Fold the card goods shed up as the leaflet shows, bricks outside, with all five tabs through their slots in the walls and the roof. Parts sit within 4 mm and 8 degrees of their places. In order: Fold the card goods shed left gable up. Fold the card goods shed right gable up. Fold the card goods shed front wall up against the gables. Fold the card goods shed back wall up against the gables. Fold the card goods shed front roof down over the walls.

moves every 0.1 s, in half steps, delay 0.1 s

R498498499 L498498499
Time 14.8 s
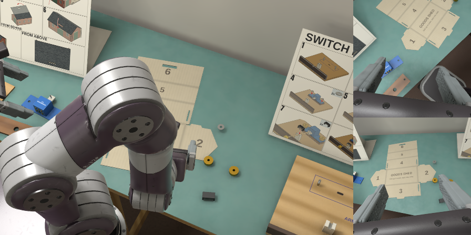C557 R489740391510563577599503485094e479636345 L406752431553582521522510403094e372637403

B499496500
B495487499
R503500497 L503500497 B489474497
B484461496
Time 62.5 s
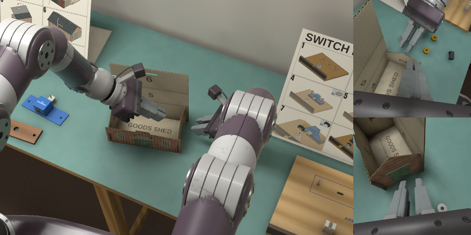C557 R508792433441573535550499587018e525696375 L484770429573569501501500400000e430671397

R492496462499480498500 L519436536501468490500
R489498464499480498500 L522432539501468490500
R488502468497480497500 L525430544502470492500
R487502471497480495500 L525440553502474494500
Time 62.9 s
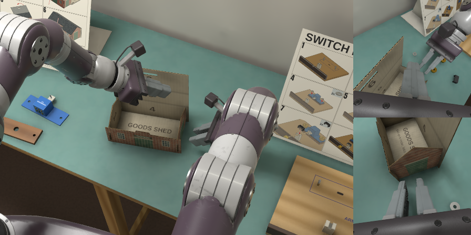C557 R506792425438574525537499593018e526694375 L489756437574564519525500403000e430662392

R487502473499480496500 L523454558502480494500
R488502478499484498500 L516474552501488496500
R490500485499490498500 L509488540
R494498492 L503498519502498501500
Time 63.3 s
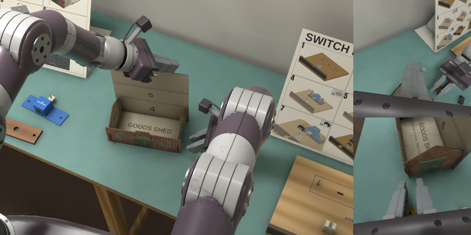C557 R504793421437576516525500597018e525693375 L493749449573562528536499407000e432659391

R497498495500498500500 L499498504
L499498498
L499498498
R496498499
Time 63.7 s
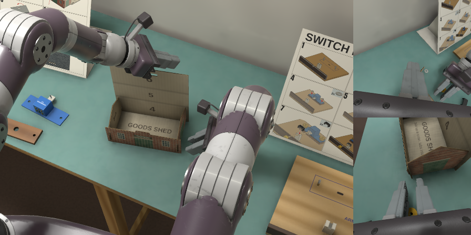C557 R503793420437577515523500597018e524693375 L493748450573562529537500407000e432660392

R485500500 L498500499
R475502501 L499504498
R475504501 L499506498
R481502501500502500482 L501508498
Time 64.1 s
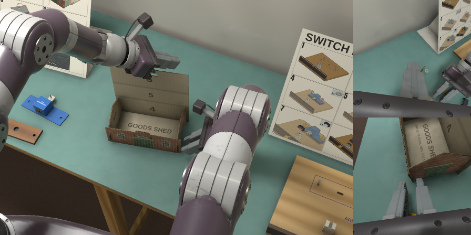C557 R500794421437576515523500597018e523693376 L493749451573562529537500407000e432661392

R490500499 L500510500
R496498499500500500500 L500510500
L499510498501500498500
L499510498
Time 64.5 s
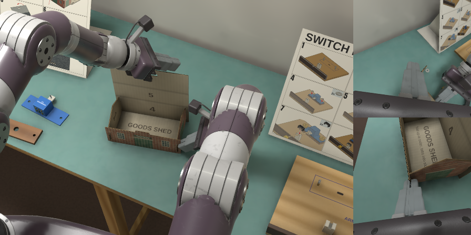C557 R498794421437577515524500597001e521693376 L494752451573562529537500407000e433663393

R499504498 L499508498500502500500
R499508498 L499504496
L495504482
L491508466
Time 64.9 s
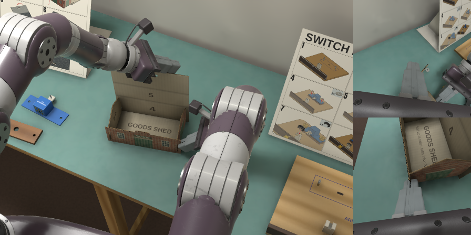C557 R498794421437576516524500597001e521694376 L493753450574561528536500407000e433664393

L489512451
L487518442
L486528438
L486536438
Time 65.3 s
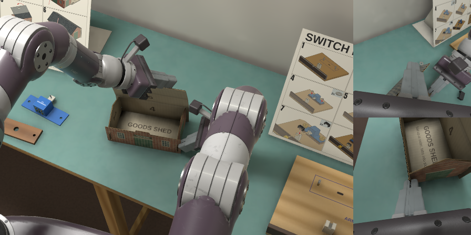C557 R498794421437576516524500597001e521694376 L491756440574561529536500407000e433662390

L487544442
L489550449e510524503
L489554457e511532505
L493554465e512538508
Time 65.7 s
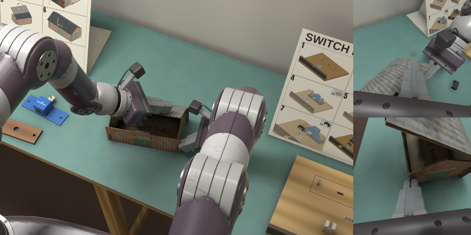C557 R498794421437576516524500597001e521694376 L489766428574561528536500407000e434665388

L496552472
L495546480
L496538486
L496530491
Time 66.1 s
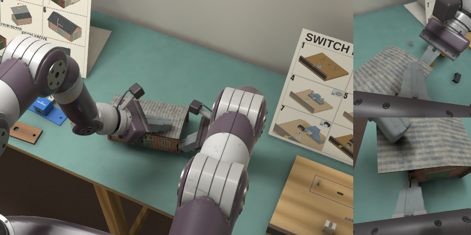C557 R498794421437576516524500597001e521694376 L488776423574561528536500407000e436673390

L499518496
hold
hold
hold
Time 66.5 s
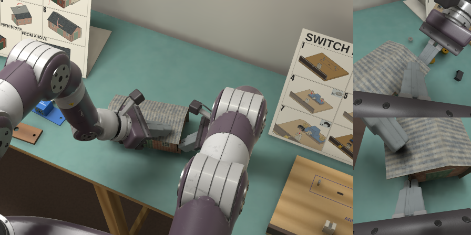C557 R498794421437576516524500597001e521694376 L487779422574561528536500407000e436677391

L499508504
L500516508
L502514509
L502508507
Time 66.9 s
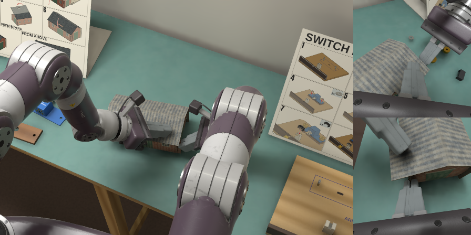C557 R498794421437576516524500597001e521694376 L488782423574561528536500407000e436679391

L501506504
L501508504
L501512504
L501514502
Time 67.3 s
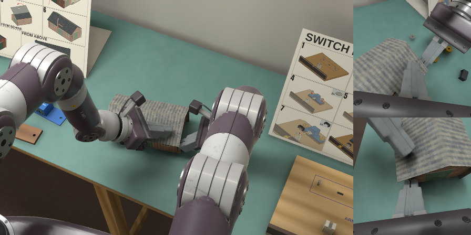C557 R498794421437576516524500597001e521694376 L488784424574561528536500407000e437681392

L500512500
L501514498
L501514496
L499512496
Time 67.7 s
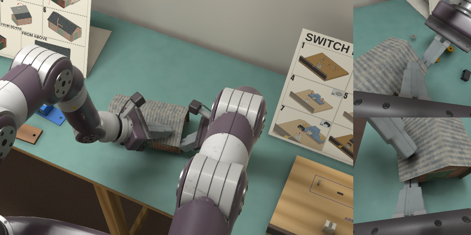C557 R498794421437576516524499597001e521694376 L488784424574560529536501407000e437683392

L500498494
L500480494
L500480494
hold
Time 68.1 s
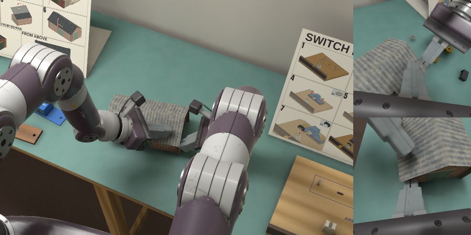C557 R498794421437576516524500597001e521694376 L488782424574561529536500407000e437681392

L499496498
hold
R499506498499500498517
R499504498499502498500 L493492496
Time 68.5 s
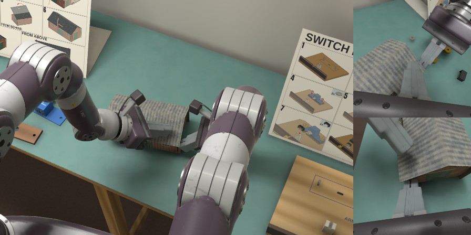C557 R498794421437576516524500597001e521694376 L488782424574561528536500407000e437679391

R496500499 L484482491500500500510
R497496497501502498500 L471468486500500500509
R499494496 L460460478500502500530
R512488493 L455456475
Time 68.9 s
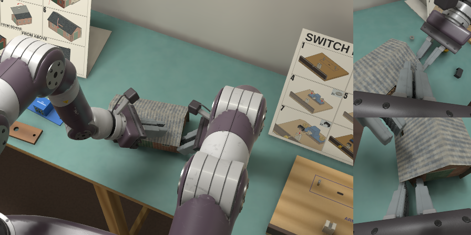C557 R498795421437576516525500597018e521694376 L483777422574562528536500407008e434675391

R527480491500502500516 L455456475500500500540
R537470486501510502500 L458458473500500500537
R541462480503518505530 L460460474500500500540
R536460477504524507500 L467468478500500500516
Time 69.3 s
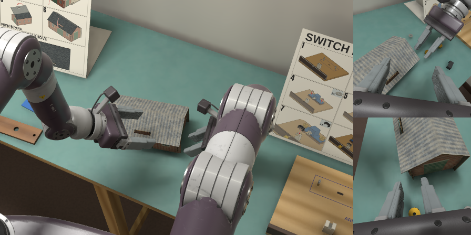C557 R504790419438576520530499595048e524690374 L474768416573562528536500407091e427665388

R527462477506528510524 L477478485
R523462477505532512500 L488488492
R522464479503530511510
R518472482504522509500
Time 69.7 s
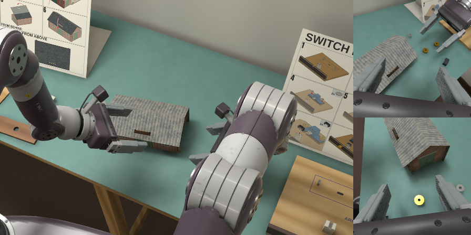C557 R510782414438570536550499587094e531681368 L470764414573562528536500407094e423660386

R510480486502516507500
hold
R499496498
R498498499500500500500
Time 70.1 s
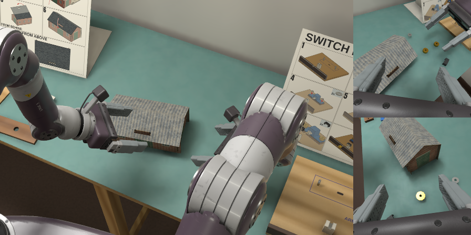C557 R512779412440567543558500581094e533677365 L470764414573562528536500407094e423660386

hold
hold
hold
hold
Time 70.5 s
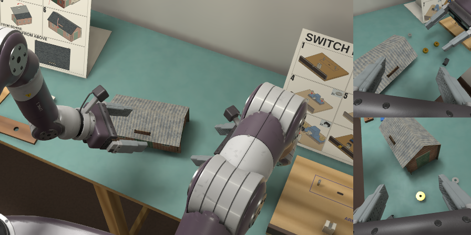C557 R512778412440567543558500581094e533677365 L470764414573562528536500407094e423660386

hold
hold
hold
hold
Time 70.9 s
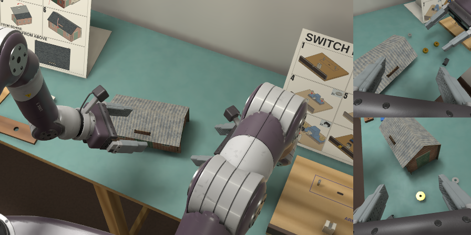C557 R512778412440567543558500581094e533677365 L470764414573562528536500407094e423660386

done
